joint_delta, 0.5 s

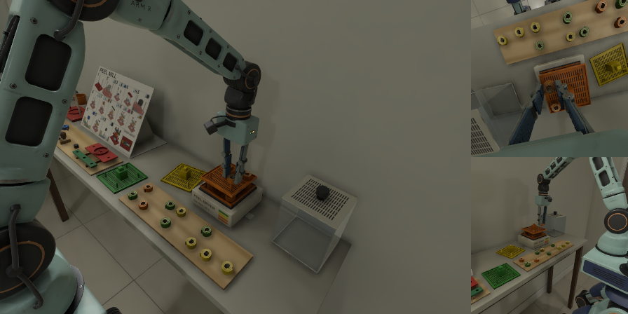R joints -4 24 -10 98 5 58 -8, 521 -32 967, 0 0 -100, 0 100 0, 30. Torso joints 314. Base. Camera 43 -376 1401, 69 49 -54, 62 -78 8

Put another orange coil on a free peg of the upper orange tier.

R500506501515501478500497 B500500500
